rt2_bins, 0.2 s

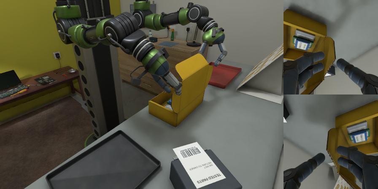R 559 -162 181, 29 49 -82, -92 37 -10, 22, tips 0 -19 145, 12 19 146, -12 20 146. L 554 136 180, 29 -49 -82, 92 39 9, 22, tips 0 20 145, 12 -20 146, -12 -20 146. Base. Camera 794 -556 435, -59 62 -52, 74 68 -3

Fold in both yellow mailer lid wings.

0 127 131 123 129 128 123 224 128 129 129 128 126 128 128 126 129 129 125 123 128 127 130 222 128 127 129 128 130 129 128 129 128 128 128 128
